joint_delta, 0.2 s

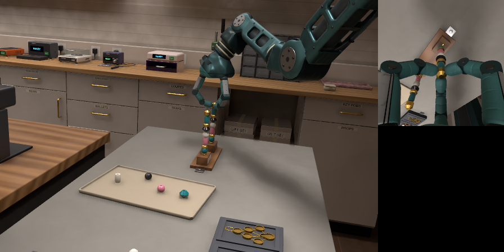R joints 63 37 73 34 -89 124, 374 -437 1018, -1 0 -100, -100 2 1, 13, tips 0 -15 136, 14 8 136, -12 7 136. Torso joints 811. Camera 377 664 1265, 6 -96 -27, -99 -8 6

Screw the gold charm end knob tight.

R474452589360599767487t500502499i497498498m504498497
